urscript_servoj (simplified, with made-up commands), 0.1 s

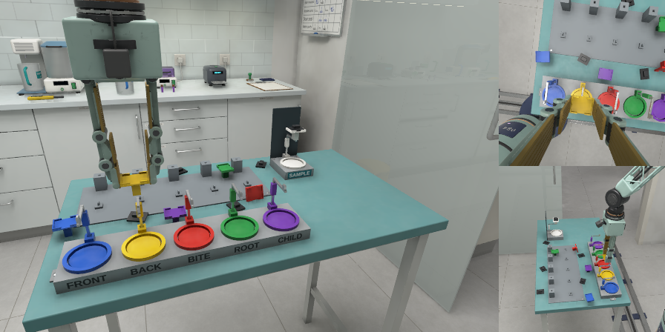R joints 46 10 133 3 35 -48, 378 -340 177, 4 0 -100, -1 -100 0, 46. Torso joints 72. Base. Camera -153 -353 411, 85 -33 -41, -35 -94 2
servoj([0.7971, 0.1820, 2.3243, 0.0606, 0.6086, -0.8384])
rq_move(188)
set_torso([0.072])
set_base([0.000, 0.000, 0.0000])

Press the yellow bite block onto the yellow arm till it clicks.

servoj([0.8002, 0.1824, 2.3302, 0.0608, 0.6019, -0.8425])
rq_move(200)
set_base([0.000, 0.000, 0.0001])
